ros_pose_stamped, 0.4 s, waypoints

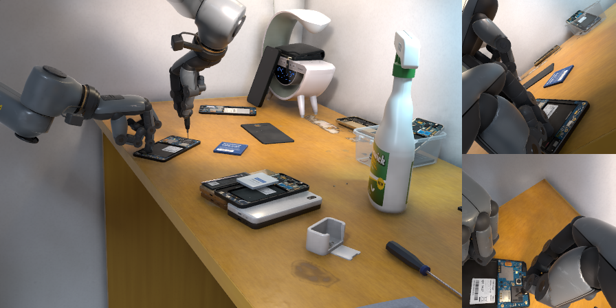R 549 -158 73, 1 -1 -100, 19 98 -1, 0, tips 23 41 122, 24 53 124, 6 55 124, -14 43 56. L 465 -154 16, 46 -13 -88, -85 23 -48, 0, tips 23 -44 81, 23 -38 119, 6 -44 75, -13 -40 67. Base. Camera -174 -1048 377, 65 68 -32, 73 -68 4
right_pose: {position: {x: 0.5490, y: -0.1575, z: 0.0735}, orientation: {x: 0.095, y: 0.995, z: -0.004, w: 0.006}}
right_gripper: {position: 0.0000}
right_thumb: {thumb_x: 0.0230, thumb_y: 0.0413, thumb_z: 0.1219}
right_index: {index_x: 0.0240, index_y: 0.0530, index_z: 0.1239}
right_middle: {middle_x: 0.0056, middle_y: 0.0547, middle_z: 0.1242}
right_ring: {ring_x: -0.0136, ring_y: 0.0431, ring_z: 0.0563}
left_pose: {position: {x: 0.4651, y: -0.1541, z: 0.0162}, orientation: {x: -0.589, y: 0.769, z: -0.199, w: 0.150}}
left_gripper: {position: 0.0000}
left_thumb: {thumb_x: 0.0235, thumb_y: -0.0439, thumb_z: 0.0807}
left_index: {index_x: 0.0228, index_y: -0.0382, index_z: 0.1193}
left_middle: {middle_x: 0.0056, middle_y: -0.0437, middle_z: 0.0751}
left_ring: {ring_x: -0.0131, ring_y: -0.0405, ring_z: 0.0666}
base: {forward: 0.0000, left: 0.0000, turn_left: 0.000}

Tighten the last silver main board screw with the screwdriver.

right_pose: {position: {x: 0.5483, y: -0.1499, z: 0.0721}, orientation: {x: -0.335, y: 0.942, z: 0.002, w: 0.003}}
right_thumb: {thumb_x: 0.0211, thumb_y: 0.0613, thumb_z: 0.1129}
right_index: {index_x: 0.0230, index_y: 0.0437, index_z: 0.1199}
right_middle: {middle_x: 0.0056, middle_y: 0.0409, middle_z: 0.1163}
right_ring: {ring_x: -0.0135, ring_y: 0.0432, ring_z: 0.0563}
left_pose: {position: {x: 0.4657, y: -0.1524, z: 0.0090}, orientation: {x: -0.590, y: 0.770, z: -0.194, w: 0.150}}
left_thumb: {thumb_x: 0.0235, thumb_y: -0.0439, thumb_z: 0.0799}
left_index: {index_x: 0.0228, index_y: -0.0348, index_z: 0.1173}
left_middle: {middle_x: 0.0056, middle_y: -0.0436, middle_z: 0.0756}
left_ring: {ring_x: -0.0131, ring_y: -0.0405, ring_z: 0.0665}
base: {forward: 0.0000, left: -0.0001, turn_left: 0.000}
